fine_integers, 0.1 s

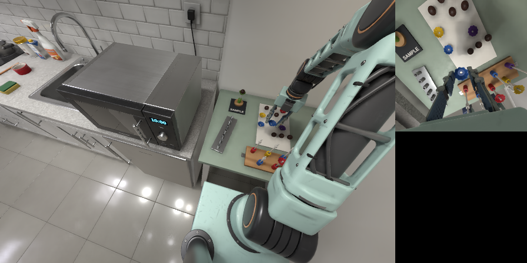R 495 -90 156, 0 -1 -100, -29 -96 1, 38. Camera -13 155 722, 51 15 -85, 29 -96 0
49528,-8963,15601,30999,-4520,88,3827

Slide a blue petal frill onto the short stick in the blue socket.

45942,-8830,19138,30993,-4672,2,3554
